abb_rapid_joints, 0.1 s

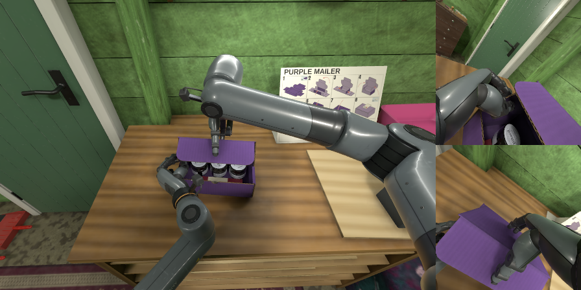R joints 71 38 -60 104 68 -97 80, 543 2 174, -39 3 -92, 92 -8 -39, 96, tips 17 -13 122, 29 106 123, 6 107 125, -13 40 66. L joints -6 12 -42 109 -73 -71 162, 527 121 124, 96 -17 -21, -17 -99 0, 1, tips 16 -37 123, 24 -54 125, 6 -54 124, -14 -43 56. Torso joints 622. Base. Head 0 45. Camera 131 0 580, 71 0 -71, 0 -100 0
T_ROB_R: MoveAbsJ [71.1,38.5,-60.1,104.2,67.8,-96.7,79.7], vmax, fine, tool0;
T_ROB_R: g_MoveTo 96.0;
T_ROB_R: Set_thumb [17.1,-13.3,121.7];
T_ROB_R: Set_index [29.1,106.0,123.2];
T_ROB_R: Set_middle [5.6,106.9,124.9];
T_ROB_R: Set_ring [-13.1,40.2,66.2];
T_ROB_L: MoveAbsJ [-6.0,11.7,-42.0,108.9,-72.7,-71.3,162.0], vmax, fine, tool0;
T_ROB_L: g_MoveTo 0.9;
T_ROB_L: Set_thumb [16.5,-37.0,122.7];
T_ROB_L: Set_index [24.1,-54.4,124.9];
T_ROB_L: Set_middle [5.6,-54.4,124.1];
T_ROB_L: Set_ring [-13.6,-42.9,56.1];
Set_torso [622.4];
Set_base [0.0,0.0,0.0];
Set_head [0.1,45.0];

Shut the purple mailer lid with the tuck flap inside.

T_ROB_R: MoveAbsJ [71.1,38.5,-60.1,104.2,67.8,-96.7,79.8], vmax, fine, tool0;
T_ROB_R: Set_thumb [17.4,-12.9,121.8];
T_ROB_R: Set_index [28.8,105.8,123.6];
T_ROB_R: Set_middle [5.6,106.3,124.8];
T_ROB_R: Set_ring [-13.3,40.3,65.9];
T_ROB_L: MoveAbsJ [-6.7,12.2,-42.0,109.7,-72.9,-71.3,162.0], vmax, fine, tool0;
T_ROB_L: g_MoveTo 4.1;
T_ROB_L: Set_thumb [16.5,-35.0,122.7];
T_ROB_L: Set_index [24.1,-56.3,124.9];
T_ROB_L: Set_middle [5.6,-56.3,124.1];
T_ROB_L: Set_ring [-13.4,-42.5,56.5];
